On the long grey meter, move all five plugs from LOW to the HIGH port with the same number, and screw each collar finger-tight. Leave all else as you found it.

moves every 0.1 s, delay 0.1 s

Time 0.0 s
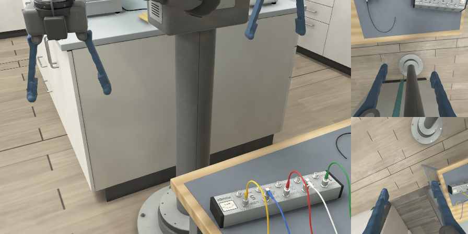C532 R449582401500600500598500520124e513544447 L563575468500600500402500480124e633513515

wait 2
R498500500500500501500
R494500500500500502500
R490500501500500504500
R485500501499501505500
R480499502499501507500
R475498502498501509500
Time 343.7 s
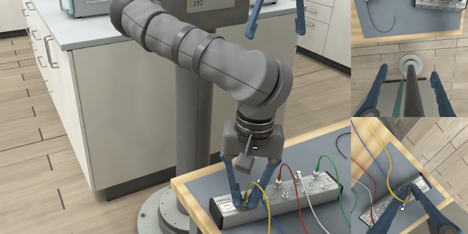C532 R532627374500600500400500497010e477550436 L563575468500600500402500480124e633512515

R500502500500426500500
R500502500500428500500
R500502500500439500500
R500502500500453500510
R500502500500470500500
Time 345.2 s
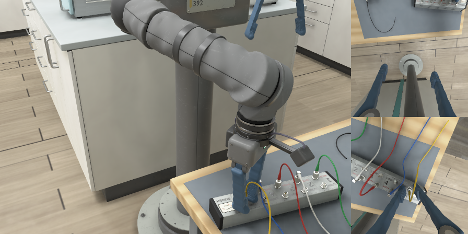C532 R532628374500600500433500426020e478549436 L563575468500600500402500480124e633512515

R499500500500572500500e497507500
R499500500500573500500
R500500500500572500500
R500500500500561500500
R500500500500546500480
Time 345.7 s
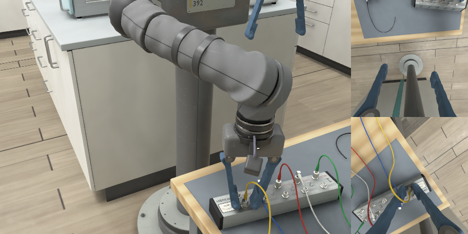C532 R532628374500600500402500521020e477552436 L563575468500600500402500480124e633512515

R500500500500528501500
hold
hold
hold
hold
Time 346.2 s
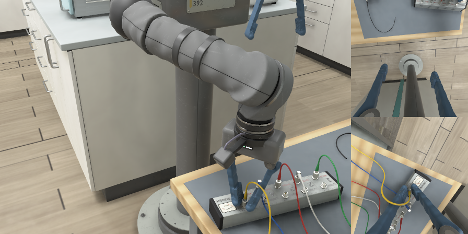C532 R532628374500600500414500552010e477552436 L563575468500600500402500480124e633512515

R500499500500497500500
R500499500500481500500
R500499500500463500500
R500499500500445500500
R500499500500435500500
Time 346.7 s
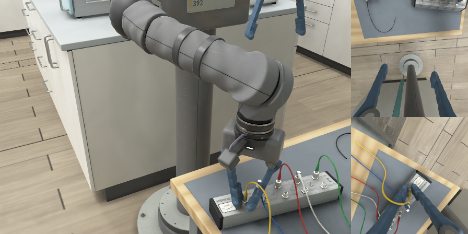C532 R532628374500600500405500532010e477552436 L563575468500600500402500480124e633512515

R500499500500430500500
R500499500500428500500
R500499500500427500500
R500499500500429500500
R500499500500440500500
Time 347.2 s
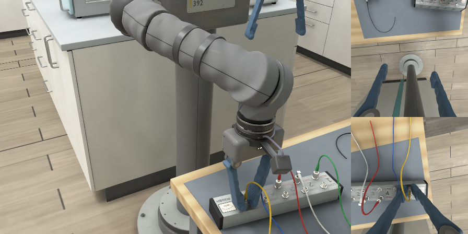C532 R532628374500600500413500450010e478550436 L563575468500600500402500480124e633512515

R500499500500454500510
R500499500500472500500
hold
hold
R500501500500501500500
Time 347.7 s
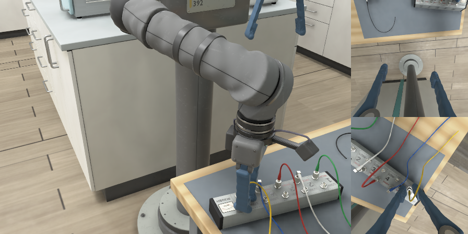C532 R532627374500600500457500410020e478549436 L563575468500600500402500480124e633512515

R500501500500518500500
R500501500500537500500
R500500500500555500500
R499500500500565500500
R499500500500571500500
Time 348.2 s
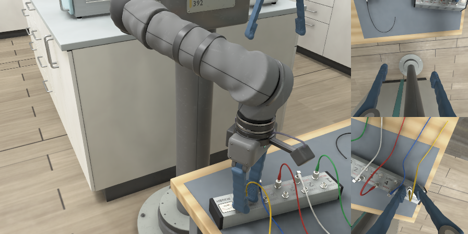C532 R532628374500600500427500432020e478550436 L563575468500600500402500480124e633512515

R500500500500573500500
R500500500500573500500
R500500500500571500500
R500500500500560500500
R500500500500546500480
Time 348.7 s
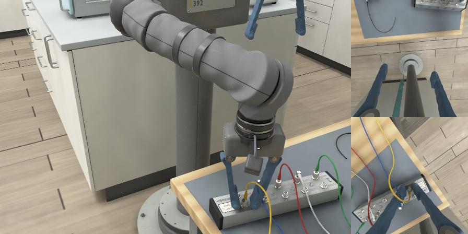C532 R532628374500600500401500512020e477551436 L563575468500600500402500480124e633512515

R500500500500528500500
R500500500
hold
hold
hold
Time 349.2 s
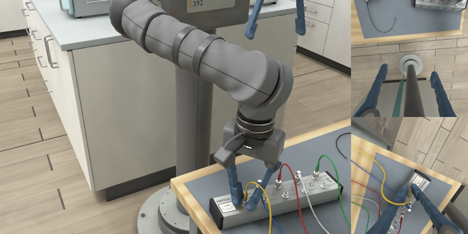C532 R532628374500600500414500552010e477551436 L563575468500600500402500480124e633512515

R500500500500497500500
R500500500500482500500
R500500500500463500500
R500500500500445500500
R500500500500435500500
